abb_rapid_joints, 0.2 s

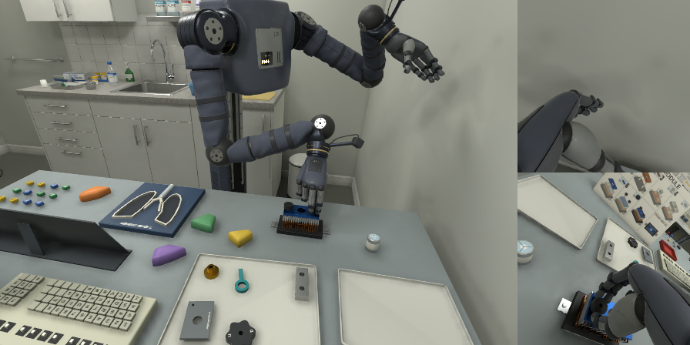R joints 7 3 -33 107 -33 -112 85, 429 -151 85, 0 0 -100, 43 -90 0, 20, tips 15 28 124, 23 63 125, 6 64 125, -10 40 64, -22 39 58. L joints 51 38 -36 134 24 -113 126, 531 183 420, 60 -45 -66, -50 -86 13, 96, tips 15 12 123, 21 -106 124, 4 -106 125, -13 -107 122, -28 -104 102. Torso joints 855. Base. Camera 758 -741 535, -60 65 -46, 73 68 0
T_ROB_R: MoveAbsJ [7.0,3.3,-33.2,106.9,-32.6,-112.4,84.8], vmax, fine, tool0;
T_ROB_R: g_MoveTo 20.5;
T_ROB_R: Set_thumb [15.3,28.2,124.2];
T_ROB_R: Set_index [23.5,63.3,125.2];
T_ROB_R: Set_middle [6.2,64.0,124.8];
T_ROB_R: Set_ring [-10.1,40.1,64.4];
T_ROB_R: Set_little [-21.5,39.1,58.2];
T_ROB_L: MoveAbsJ [50.9,37.9,-36.2,133.8,24.3,-112.9,125.5], vmax, fine, tool0;
T_ROB_L: g_MoveTo 96.0;
T_ROB_L: Set_thumb [15.0,12.0,123.1];
T_ROB_L: Set_index [21.1,-105.6,124.2];
T_ROB_L: Set_middle [4.0,-106.2,125.3];
T_ROB_L: Set_ring [-12.6,-106.9,121.5];
T_ROB_L: Set_little [-28.1,-104.4,102.2];
Set_torso [854.5];
Set_base [0.0,0.0,0.0];

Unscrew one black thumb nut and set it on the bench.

T_ROB_R: MoveAbsJ [4.9,13.6,-36.5,114.5,-22.4,-101.1,72.0], vmax, fine, tool0;
T_ROB_R: g_MoveTo 5.5;
T_ROB_R: Set_thumb [15.3,35.2,122.2];
T_ROB_R: Set_index [23.5,58.3,124.3];
T_ROB_R: Set_middle [6.2,61.0,123.8];
T_ROB_R: Set_ring [-10.1,40.1,61.4];
T_ROB_R: Set_little [-20.5,39.1,56.3];
T_ROB_L: MoveAbsJ [51.0,37.6,-36.6,133.8,24.0,-113.1,125.6], vmax, fine, tool0;
